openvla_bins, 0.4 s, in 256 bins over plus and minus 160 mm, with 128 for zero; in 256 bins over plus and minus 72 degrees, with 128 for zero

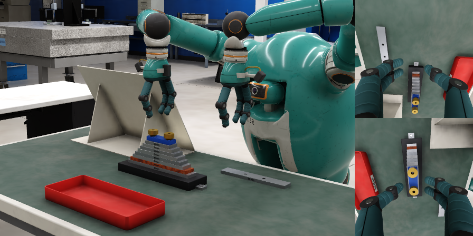R -57 -21 1544, -1 98 22, 65 -16 74, 42, tips 0 -30 145, 12 29 146, -12 29 146. L 141 3 1398, -2 98 21, -65 14 -75, 42, tips 0 30 146, 12 -29 147, -12 -29 147. Base. Camera 499, 1 -98 -21

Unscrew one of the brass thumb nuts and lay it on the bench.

126 133 130 128 154 134 60 128 133 127 128 124 128 128 124 128 128 128 128 128 128 128 85 128 128 128 128 128 128 128 128 128 128 128 128
